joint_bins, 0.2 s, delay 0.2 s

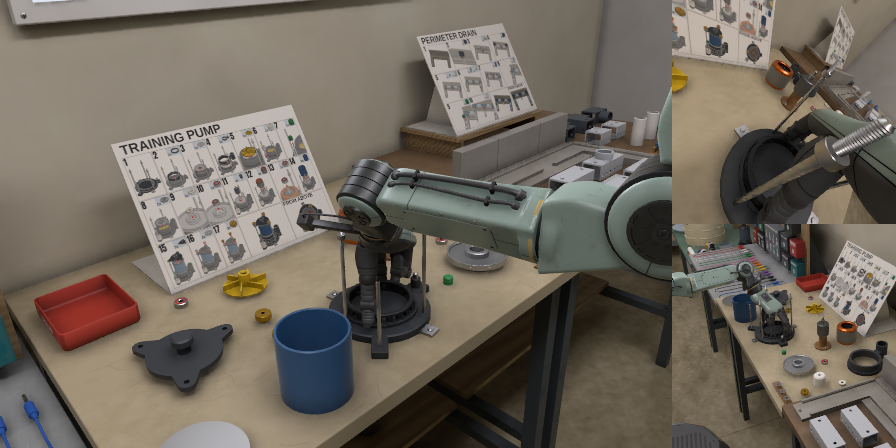R joints -18 3 86 -35 -76 75, 556 41 36, 2 2 -100, 62 -79 -1, 115, tips 19 -12 148, 31 124 150, 8 123 150, -13 51 67. Torso joints 820. Base. Camera -79 508 516, 78 -48 -40, -54 -84 -6

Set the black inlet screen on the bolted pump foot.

128 127 138 129 121 123 255 128 128 128 128 128 128 128 128 128 128 128 128 128 128 128 128
